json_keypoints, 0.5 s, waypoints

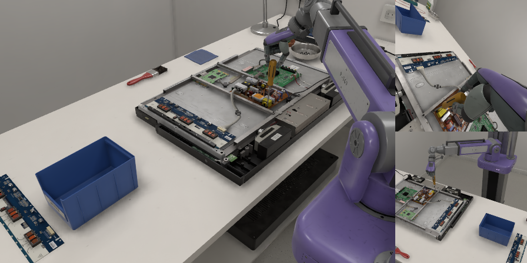R 569 -342 1051, 1 0 -100, 93 37 1, 2, tips 15 30 122, 16 62 122, 7 32 70, -8 29 64, -17 31 57. Camera -45 626 1596, 57 -56 -59, -71 -70 -2
{"arm": {"points": [567.5, -342.1, 1170.6, 558.2, -346.5, 1050.5, 579.0, -338.2, 1050.7], "thumb": [15.3, 29.8, 121.8], "index": [15.7, 62.0, 122.2], "middle": [6.9, 32.3, 69.7], "ring": [-7.5, 29.0, 64.3], "little": [-16.9, 30.5, 57.0]}}

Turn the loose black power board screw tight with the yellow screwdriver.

{"arm": {"points": [565.1, -341.6, 1171.6, 556.9, -345.6, 1051.5, 575.5, -338.1, 1051.7], "thumb": [19.8, 62.4, 106.0], "index": [21.8, 31.7, 110.1], "middle": [6.8, 32.2, 70.2], "ring": [-7.8, 29.2, 63.1], "little": [-16.1, 30.6, 57.5]}}
